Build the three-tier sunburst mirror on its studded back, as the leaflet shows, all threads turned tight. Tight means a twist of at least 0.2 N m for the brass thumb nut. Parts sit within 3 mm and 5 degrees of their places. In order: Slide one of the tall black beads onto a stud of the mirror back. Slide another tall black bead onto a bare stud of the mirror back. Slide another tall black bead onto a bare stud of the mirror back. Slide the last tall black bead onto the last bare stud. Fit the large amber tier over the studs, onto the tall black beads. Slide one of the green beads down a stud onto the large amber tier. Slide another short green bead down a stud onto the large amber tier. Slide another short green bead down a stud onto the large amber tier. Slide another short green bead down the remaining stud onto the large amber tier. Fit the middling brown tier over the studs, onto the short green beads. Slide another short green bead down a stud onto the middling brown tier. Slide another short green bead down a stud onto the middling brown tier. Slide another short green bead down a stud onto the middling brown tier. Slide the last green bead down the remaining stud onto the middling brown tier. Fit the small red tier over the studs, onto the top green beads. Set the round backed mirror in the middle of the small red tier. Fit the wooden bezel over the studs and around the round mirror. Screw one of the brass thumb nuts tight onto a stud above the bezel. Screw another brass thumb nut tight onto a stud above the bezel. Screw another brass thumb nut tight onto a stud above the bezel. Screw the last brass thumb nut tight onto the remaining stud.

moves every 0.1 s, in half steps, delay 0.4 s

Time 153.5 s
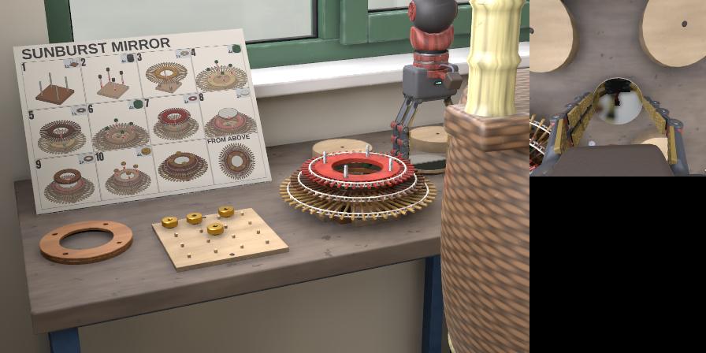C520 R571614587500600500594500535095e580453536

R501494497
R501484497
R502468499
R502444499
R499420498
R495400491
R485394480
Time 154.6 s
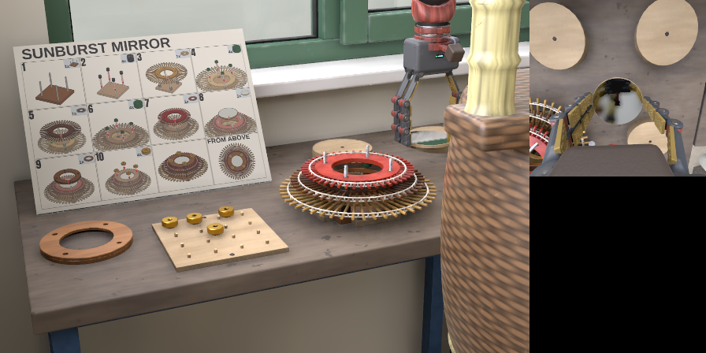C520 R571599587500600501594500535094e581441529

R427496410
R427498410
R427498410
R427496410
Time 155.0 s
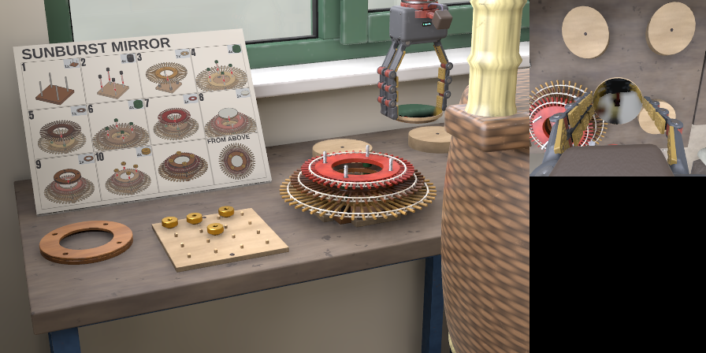C520 R561585575500600501594499535094e576429517

R431500415
R440506423
R461522449
R482534476
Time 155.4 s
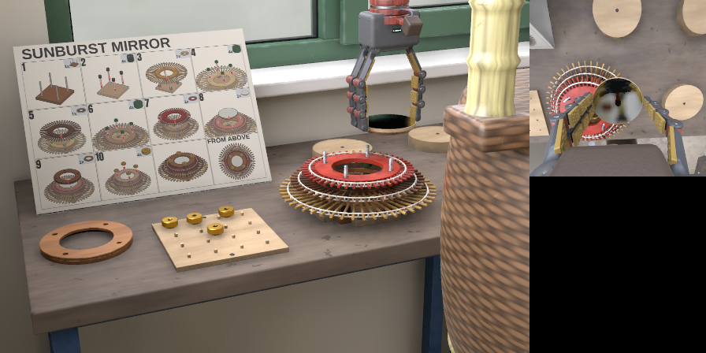C520 R545585556501600501594499535094e567425507

R498536492
R502530499
R502514499
R501502497
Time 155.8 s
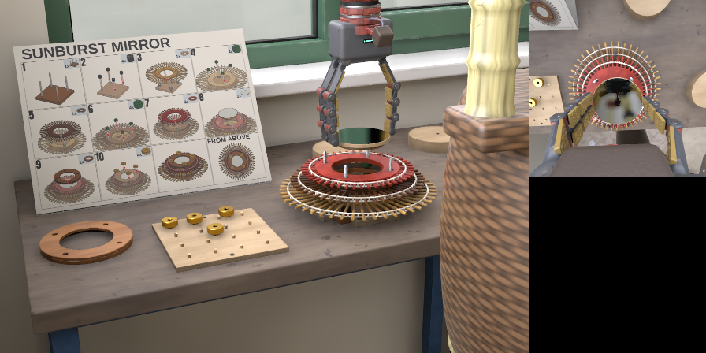C520 R534586542501600501594499535094e559424501

hold
hold
hold
R502500499
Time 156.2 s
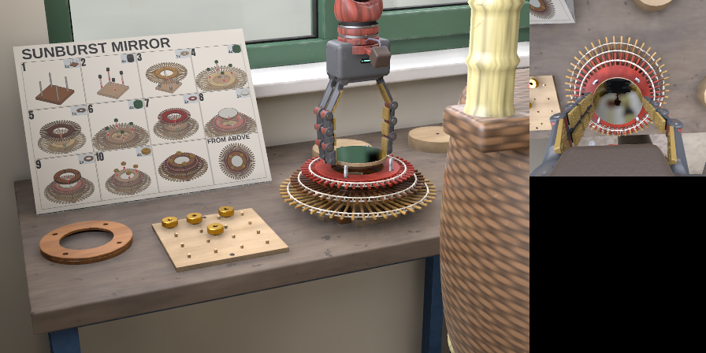C520 R533594541500600499594500535094e557429505

R504502499
R503504497
R503506497
R501508497
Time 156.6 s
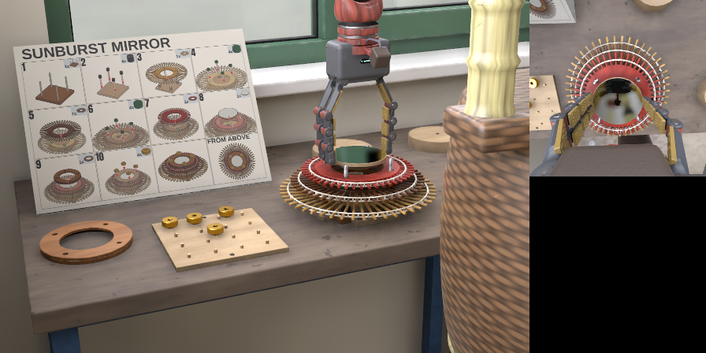C520 R533594541500600500594500535094e557429504

R502508499
R502508499
R504508499
hold
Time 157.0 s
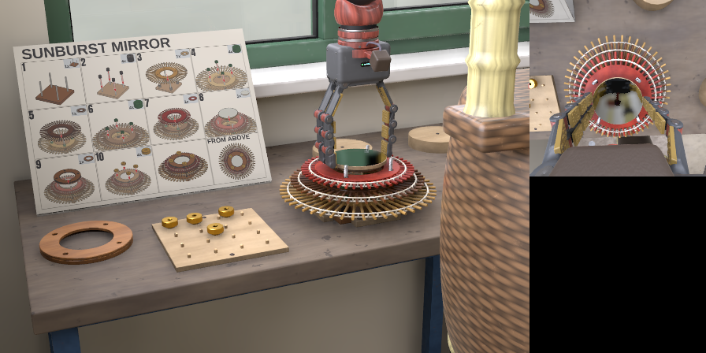C520 R533595541500600500594500535094e556430505

R502496499
hold
hold
R503496497
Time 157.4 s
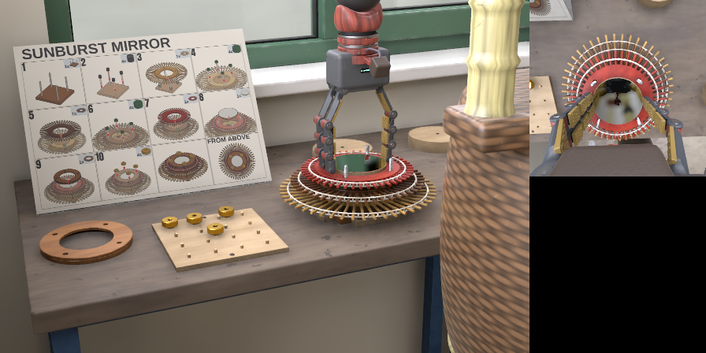C520 R533597541500600500594500535094e555432506

hold
hold
R502496499501500502525
R502498499
hold
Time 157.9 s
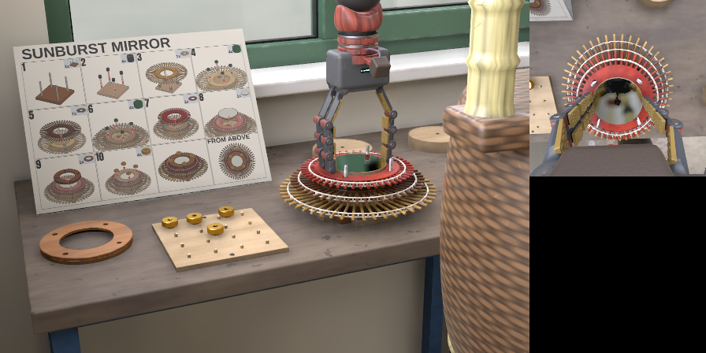C520 R533597541500600500594500535094e556432506

hold
hold
hold
hold
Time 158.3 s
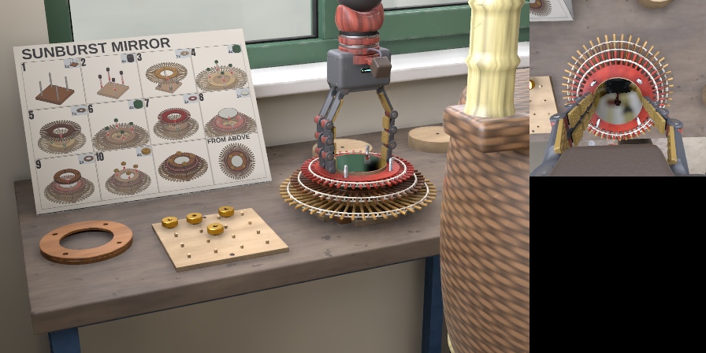C520 R533597541500600500594500535094e556431506

hold
hold
hold
R501480497500500500460
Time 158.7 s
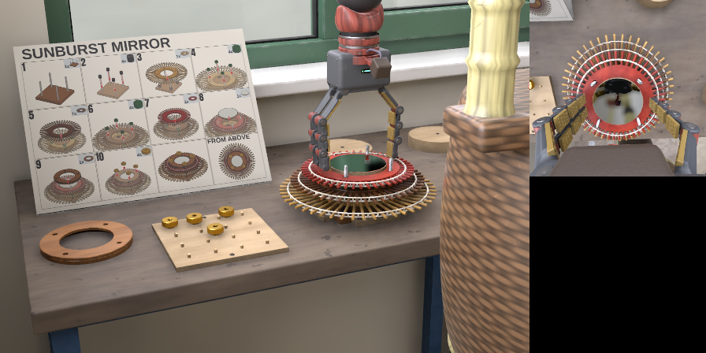C520 R533598541500600500594500535119e556432506

R499462496500500500460
R481444493500500500460
R460444485
R428462479
R405486471500500500460
R393500467500500500460
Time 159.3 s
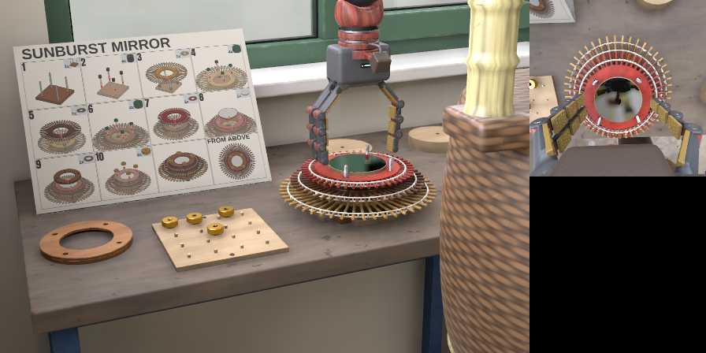C520 R532594541500600500594500535119e557429504

R390498470500500500460
R393498467499500503460
R393498467499500503464
R393498467
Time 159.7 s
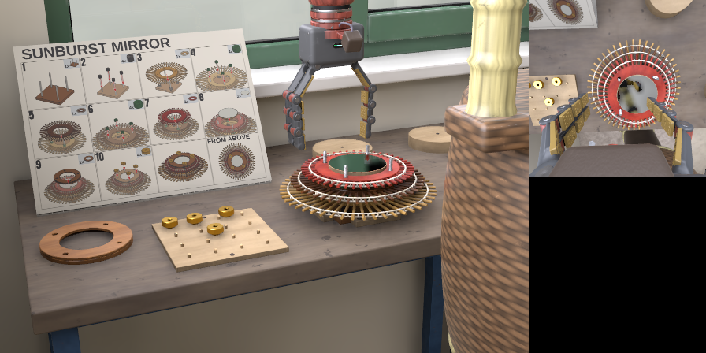C520 R519587536500600500594500535104e551426498

R392498469
R393500467
R391500467
R393500467
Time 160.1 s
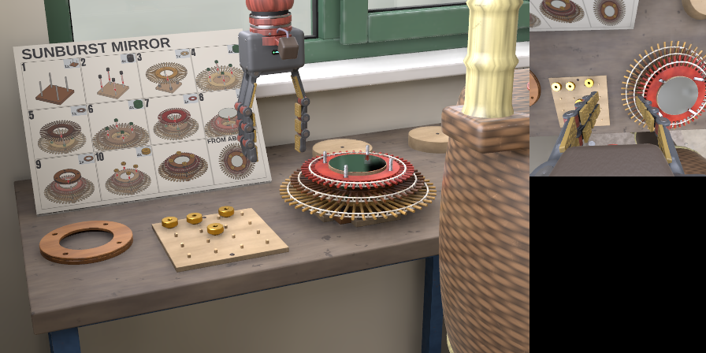C520 R496587530501600501594499535068e539429493

R392498469
R394502469
R396508470
R409530472499502503500
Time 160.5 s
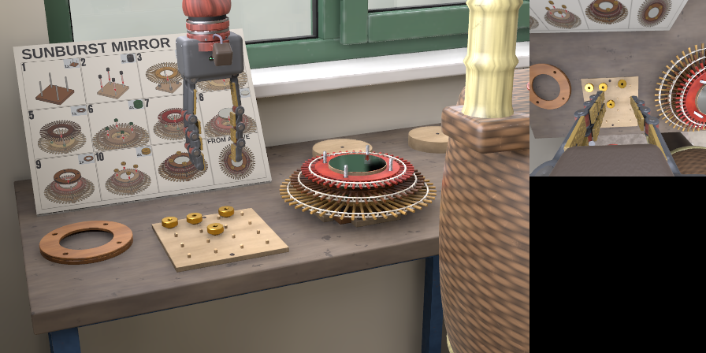C520 R473588523501600500594499535050e527435489

R423550476
R449570485
R472576492
R492564496501500504500
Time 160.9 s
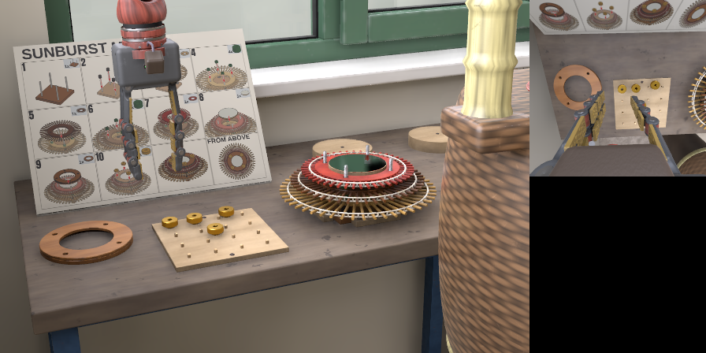C520 R450589517501600500594499535050e516443485

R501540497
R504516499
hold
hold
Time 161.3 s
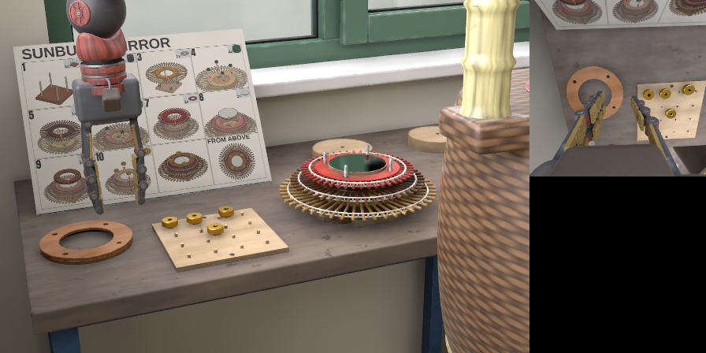C520 R438603513502600499594499534050e506457485

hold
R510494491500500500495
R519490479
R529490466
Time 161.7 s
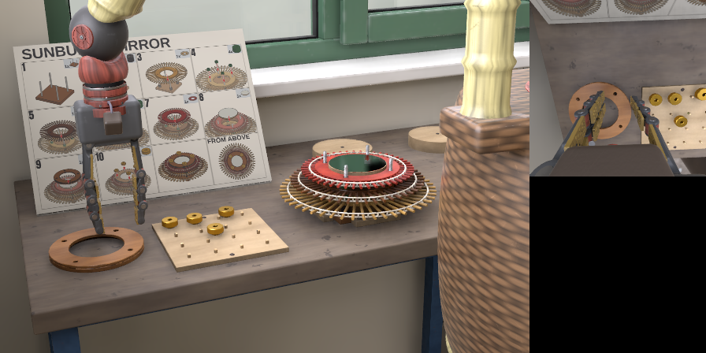C520 R438609513500600500594500534050e504461486

R535492458
R532500461
R523504472
R512502486
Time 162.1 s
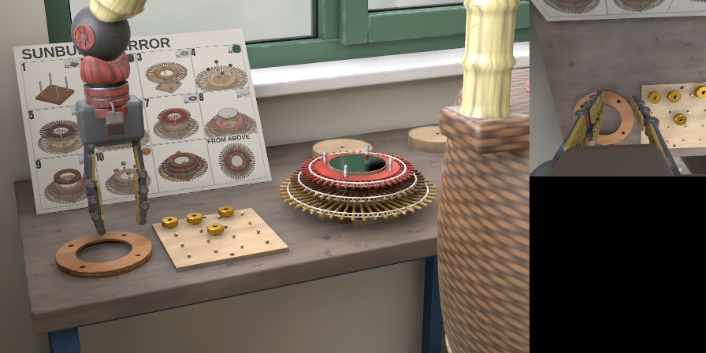C520 R439608511500600500594500534050e505460485

hold
hold
hold
R506500494
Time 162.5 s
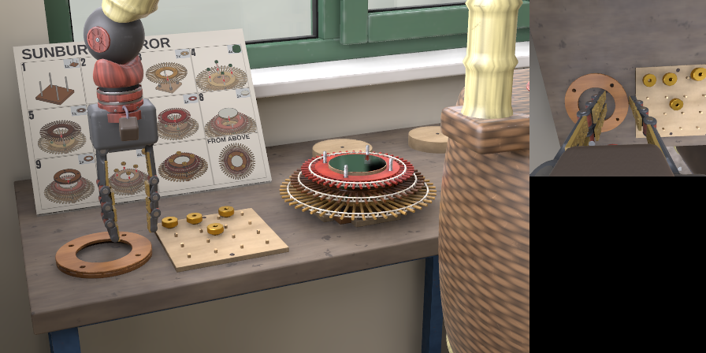C520 R445608504500600500594500534045e507456481

R509502489
R510508486
R507510489
R506512494
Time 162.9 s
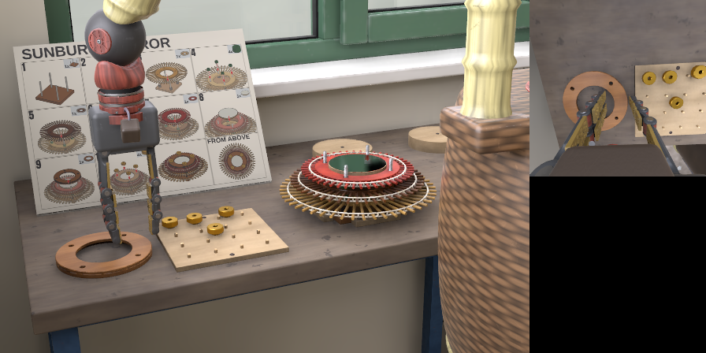C520 R445609504500600500594500534045e507456481

R503510497
R502506499
hold
hold
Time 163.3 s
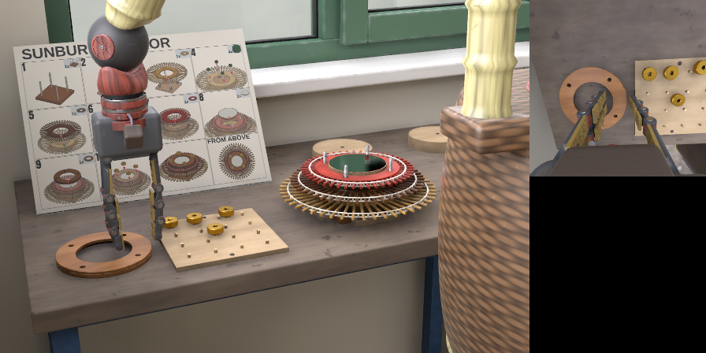C520 R447611502500600500594500534045e506457480

hold
hold
R502496499500500500478
hold
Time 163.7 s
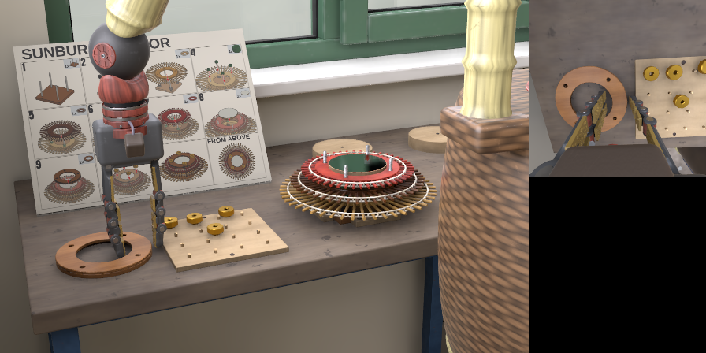C520 R447613501500600500594500534045e506458480

hold
hold
hold
hold
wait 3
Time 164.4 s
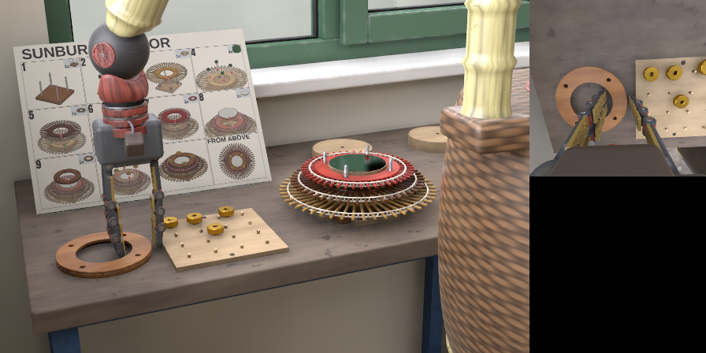C520 R447613502500600500594500534042e506458480

hold
R501494497
R501482497
R504466499
